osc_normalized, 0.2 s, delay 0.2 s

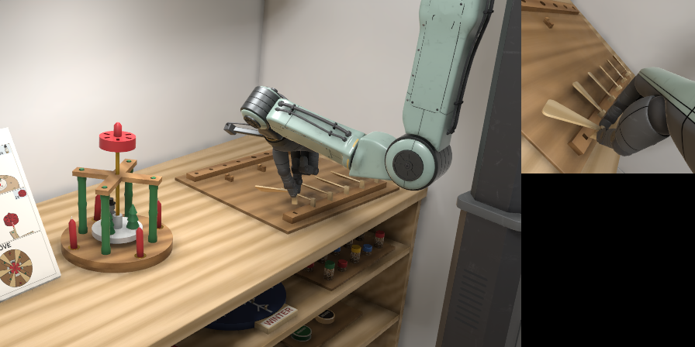R 444 -64 90, -13 -13 -98, 23 -97 10, 0, tips 19 46 148, 23 65 150, 8 54 75, -13 51 67. Base. Camera -594 1101 726, 66 -66 -36, -69 -72 7

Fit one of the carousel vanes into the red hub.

[0.049, 0.183, 0.110, 0.022, 0.029, 0.324, 1.00, 0.000, 0.000, 0.000, 0.000, 0.000, 0.000, 0.000, 0.000, 0.000, 0.000, 0.000, 0.000, 0.000, 0.000, 0.000]
